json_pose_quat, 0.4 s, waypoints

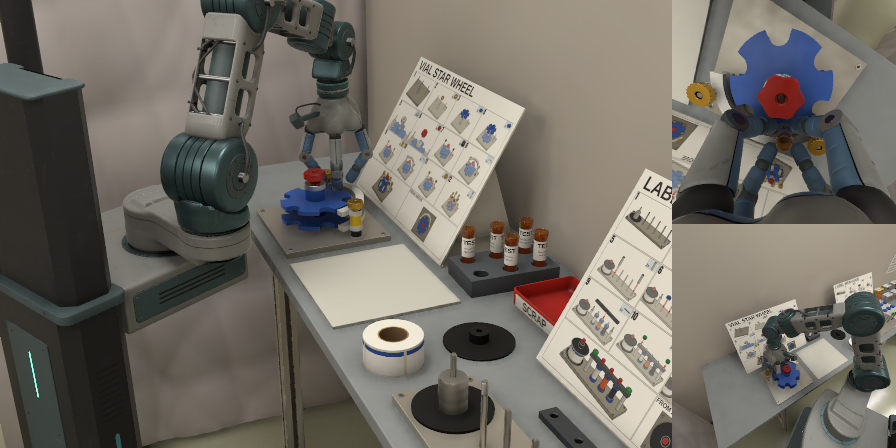R 411 -74 90, 2 1 -100, 72 69 2, 33, tips 0 -26 157, 26 0 157, 0 26 157, -26 0 157. Base. Camera -757 -1177 687, 66 63 -40, 68 -73 -4
{"arm": {"position": [0.411, -0.074, 0.090], "rotation": [0.008, 0.392, 0.920, 0.007], "gripper": 0.033, "thumb": [0.000, -0.026, 0.157], "index": [0.026, 0.000, 0.157], "middle": [0.000, 0.026, 0.157], "ring": [-0.026, 0.000, 0.157]}, "base": [0.000, 0.000, 0.000]}

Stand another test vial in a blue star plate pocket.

{"arm": {"position": [0.411, -0.074, 0.095], "gripper": 0.035, "thumb": [0.000, -0.027, 0.158], "index": [0.026, 0.000, 0.158], "ring": [-0.027, 0.000, 0.157]}}
